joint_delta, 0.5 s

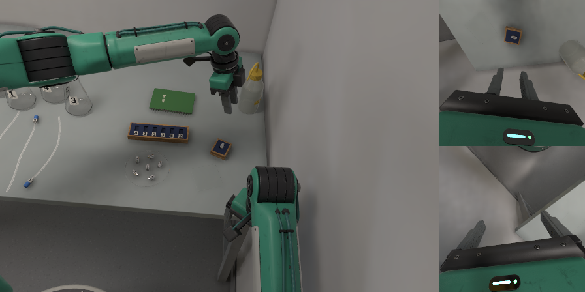R joints 25 43 -29 111 52 -107 37, 508 -314 974, 0 0 -100, 0 100 0, 110. L joints 69 -6 -57 40 59 -83 -39, 761 -78 1031, 6 -25 -97, 98 22 0, 33. Torso joints 790. Camera 178 -368 1686, 54 28 -79, 58 -81 11

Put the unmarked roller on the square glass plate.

R503501501502503496502500 L502501502504500496502500 T451
